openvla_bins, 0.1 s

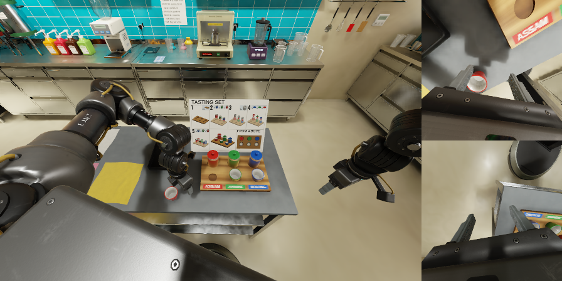R 440 168 532, 0 66 75, -94 25 -22, 76. L -118 196 650, 2 64 76, 70 54 -48, 78. Base. Head 20 49. Camera 704, 0 -66 -75

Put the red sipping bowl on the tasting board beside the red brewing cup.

128 128 128 128 128 128 177 117 131 126 127 129 131 188 128 128 128 128 128
